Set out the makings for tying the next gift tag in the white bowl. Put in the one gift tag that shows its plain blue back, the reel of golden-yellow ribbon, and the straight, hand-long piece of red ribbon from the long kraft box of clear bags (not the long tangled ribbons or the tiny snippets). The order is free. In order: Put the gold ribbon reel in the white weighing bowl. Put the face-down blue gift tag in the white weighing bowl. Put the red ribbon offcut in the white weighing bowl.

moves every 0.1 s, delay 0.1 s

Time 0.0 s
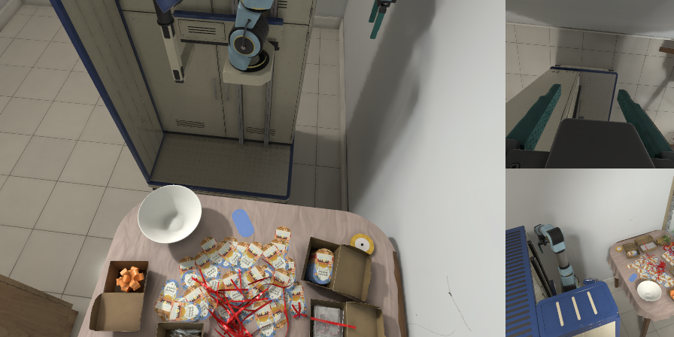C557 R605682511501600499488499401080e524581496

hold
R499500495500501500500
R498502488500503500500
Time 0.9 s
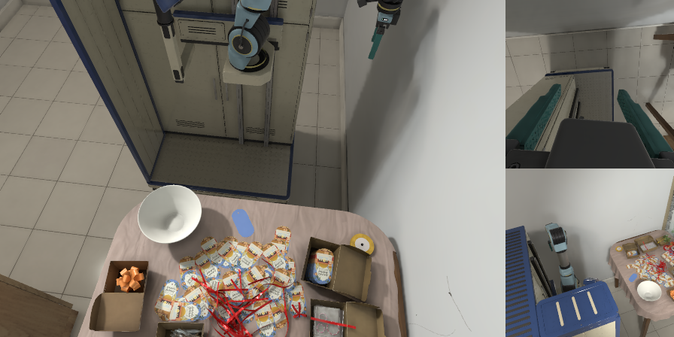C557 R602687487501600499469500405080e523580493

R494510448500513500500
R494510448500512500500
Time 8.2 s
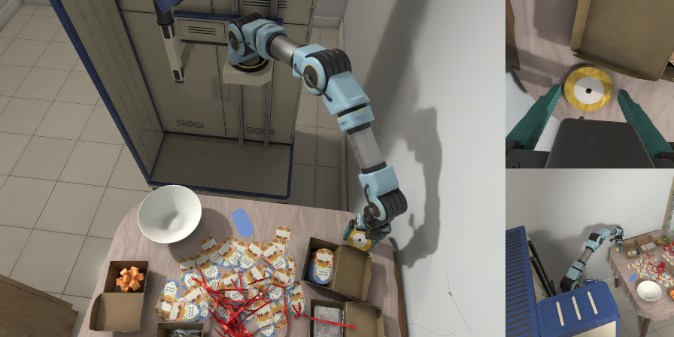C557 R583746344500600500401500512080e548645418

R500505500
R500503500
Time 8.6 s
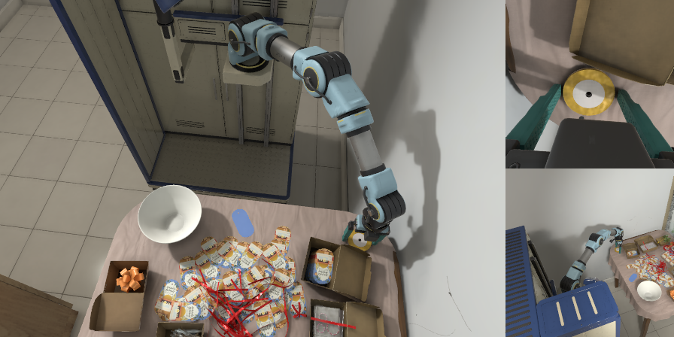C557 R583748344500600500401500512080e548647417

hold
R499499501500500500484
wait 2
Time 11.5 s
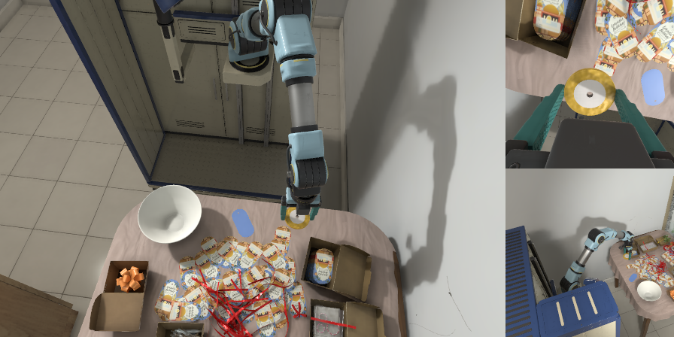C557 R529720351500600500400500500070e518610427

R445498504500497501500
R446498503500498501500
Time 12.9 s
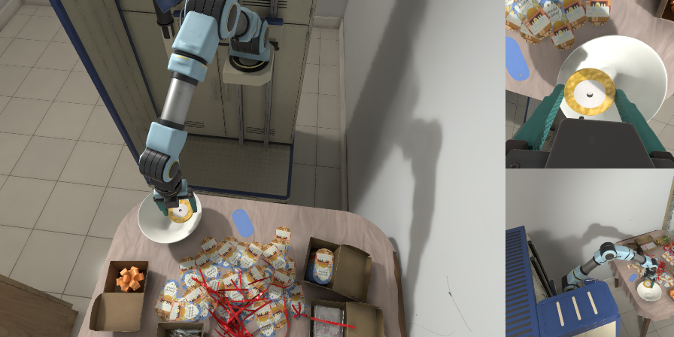C557 R446720356500600500401500486070e477611427

R489519501
R496514501
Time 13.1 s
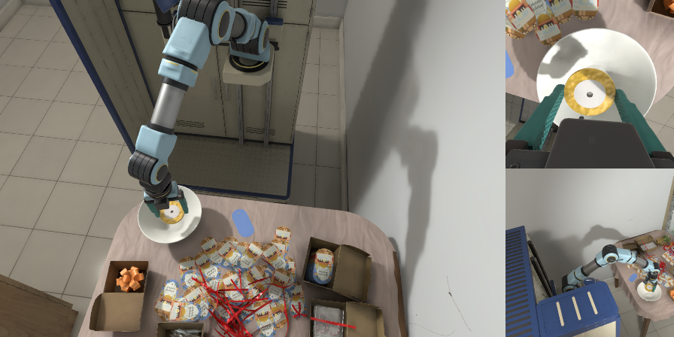C557 R441724356500600501401500485070e473614425

R500507501
hold
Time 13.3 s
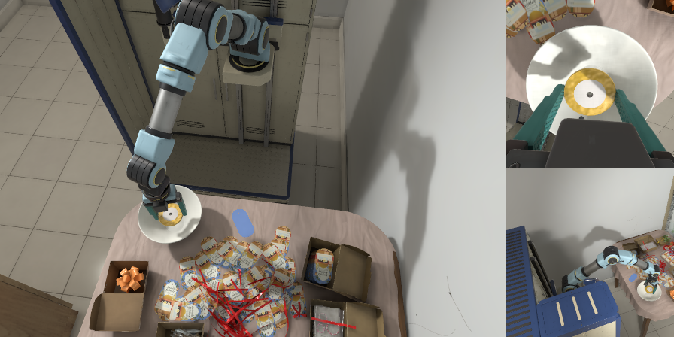C557 R440728356500600500401500484070e472616424

R501499500
hold
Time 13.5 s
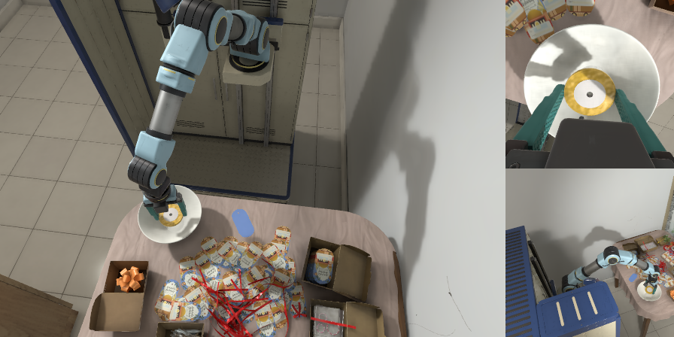C557 R440729356500600500401500484070e472616424

hold
hold
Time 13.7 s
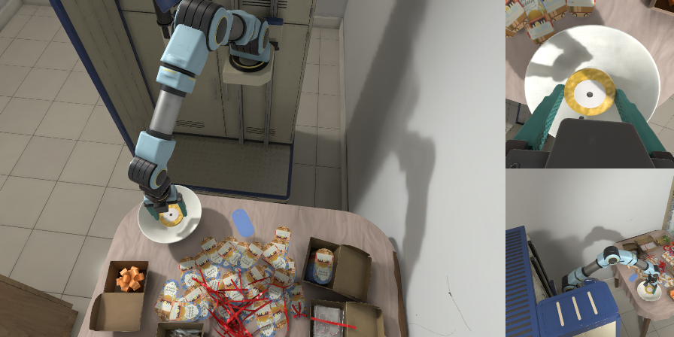C557 R440728356500600500401500484070e472616424

R498506503
R496513505
R496519505
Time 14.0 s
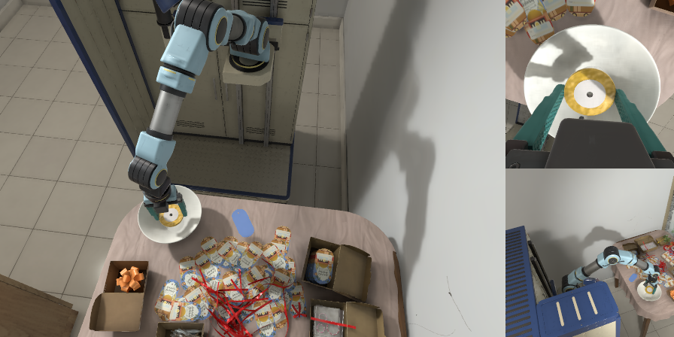C557 R440730357500600500401500484070e472616424

R497522504
R498520503
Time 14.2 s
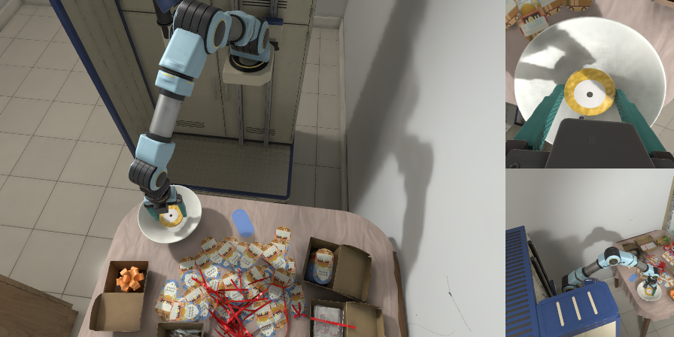C557 R439734358500600500401500484070e471618423

R499513501
R499507501
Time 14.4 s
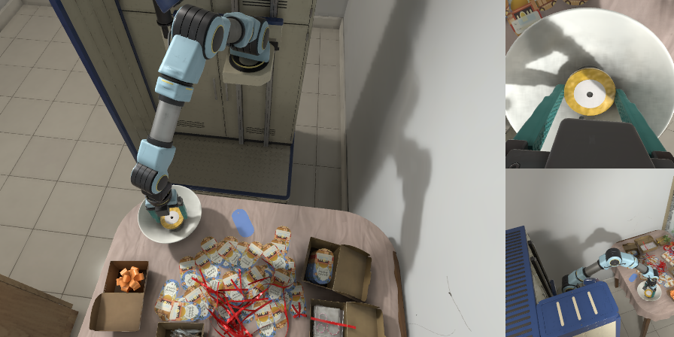C557 R439739358500600500401500484070e470620421

hold
hold
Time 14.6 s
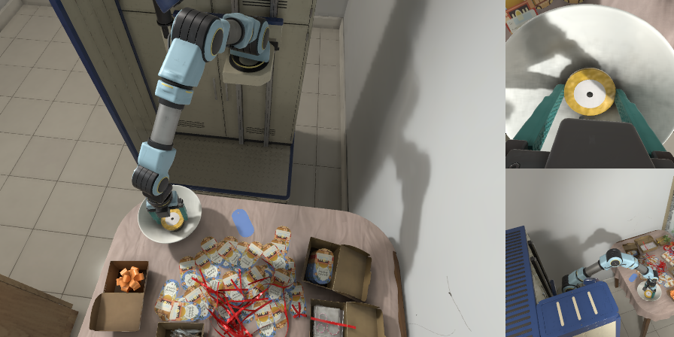C557 R438741358500600500401500484070e470621421

hold
R500499500500500500510
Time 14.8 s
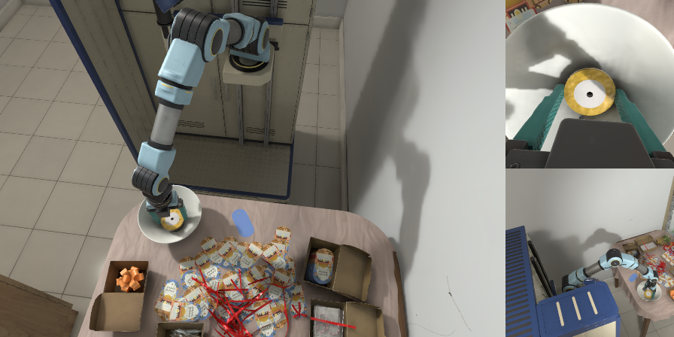C557 R438741358500600500401500484070e470621421

R500499500500500500505
hold
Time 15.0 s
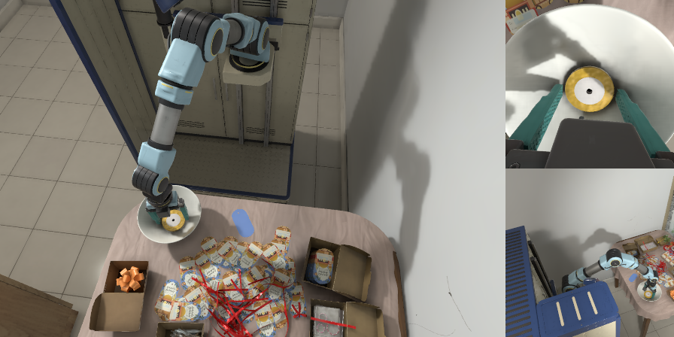C557 R439740358500600500401500484076e470621421

hold
R500499501
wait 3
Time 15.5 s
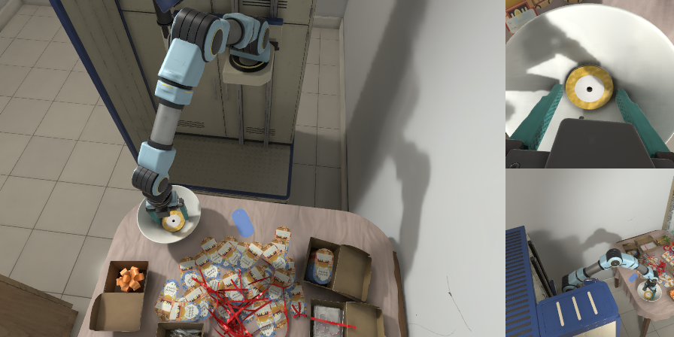C557 R438740358500600500401500484075e470621421

R502493500500499500500
R505485500500498500500
R509474501500497500500
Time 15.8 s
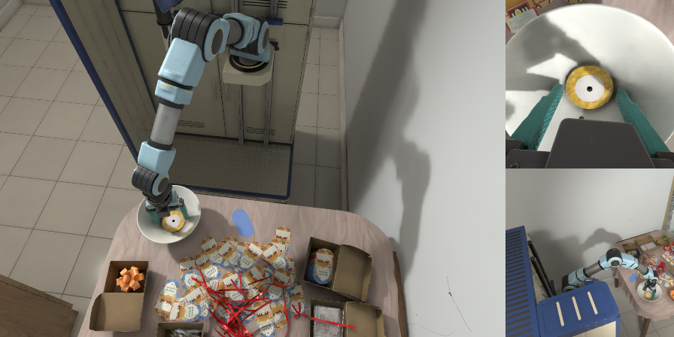C557 R439739358500600500401500484075e470620421

R513466501500497500500
R522464500500496500500
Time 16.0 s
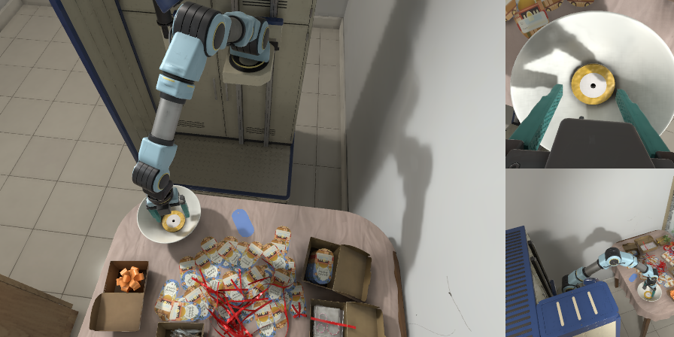C557 R440734358500600500402500482075e472617423

R532469501500495500500
R540479502500495500500
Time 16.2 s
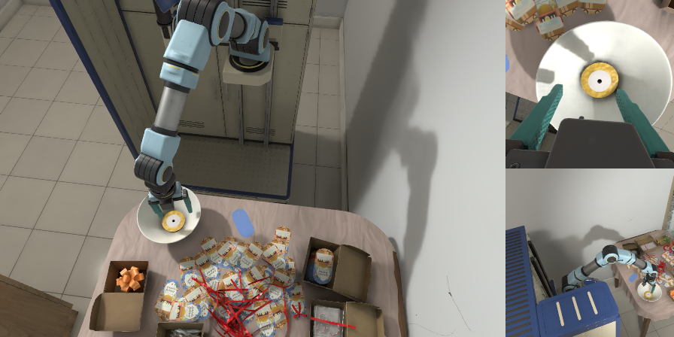C557 R443728358500600500402500480075e475612426

R545487501500495500500
R549493501500495500500
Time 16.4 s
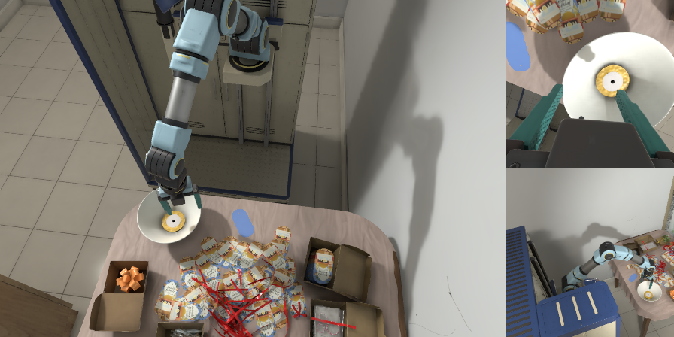C557 R453722359500600500403500475075e480608429

R550498502500495500500
R550501502500495500500
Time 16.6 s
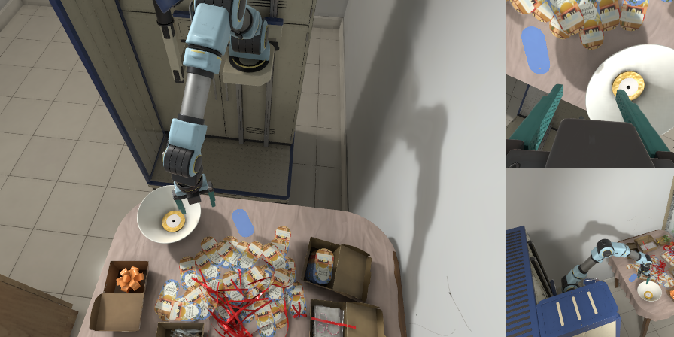C557 R464720359500600500404500471075e485606430

R548504501501495500500
R542510501501496499500
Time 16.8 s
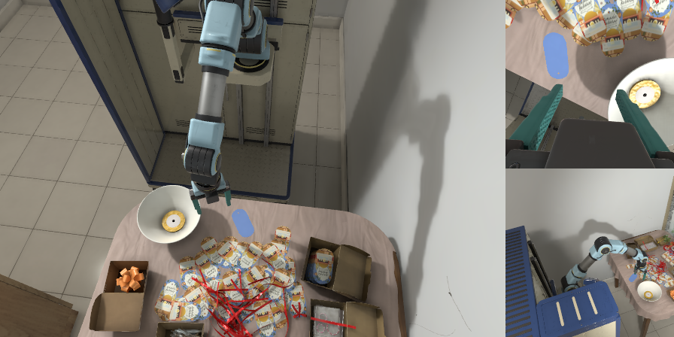C557 R475720359500600500405499468075e490604430

R537517501500496499500e511505494
R524524501500496500500e506509491
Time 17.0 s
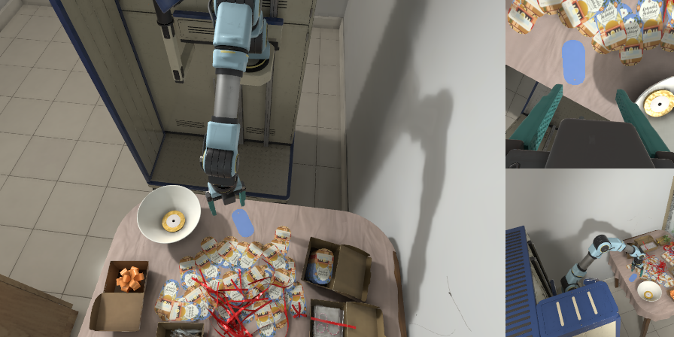C557 R485723359500600500406500465075e494605430

R513530501500496500500
R505532501500497500500
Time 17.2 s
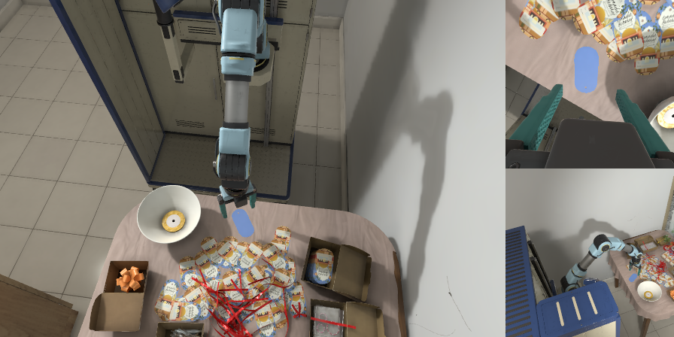C557 R491728359500600500408500462075e496607428

R501530501499497500500
R500522500
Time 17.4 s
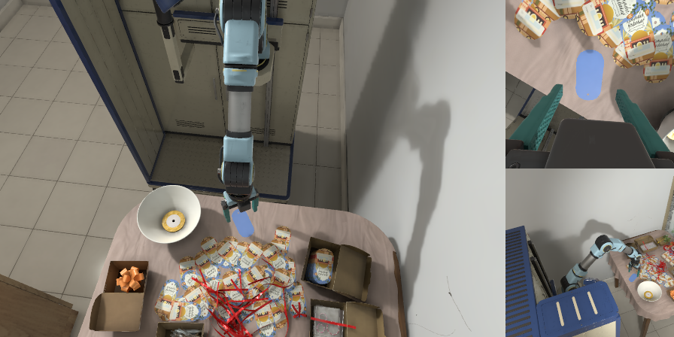C557 R492735359500600501409500459075e496610424

R500513500
R500506501
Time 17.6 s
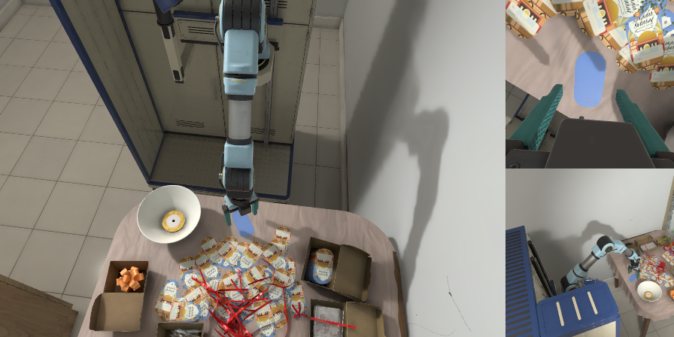C557 R492741359500600500409500458075e496613422

hold
hold
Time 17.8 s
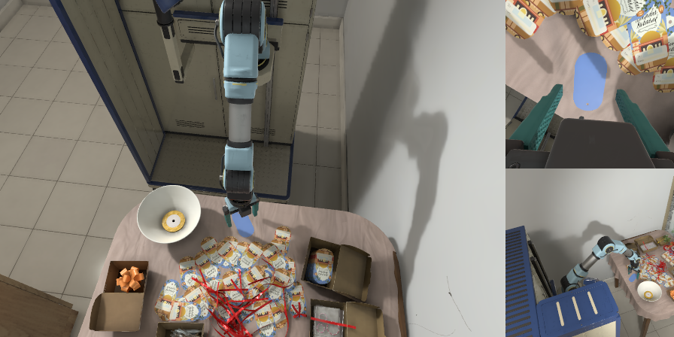C557 R492742359500600500409500458075e496614421

hold
R500504500500500500487
R500510499
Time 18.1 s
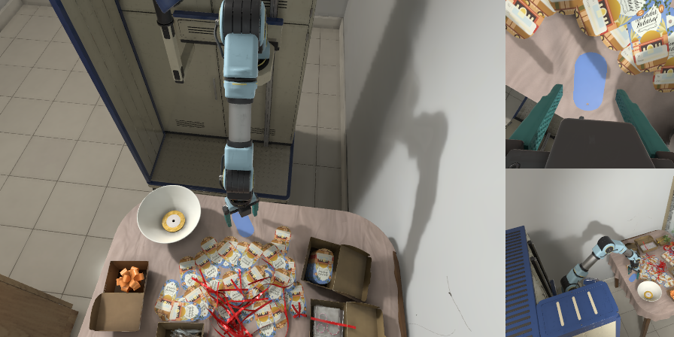C557 R492742359500600500409500458075e496614421

R500512500
R500511500
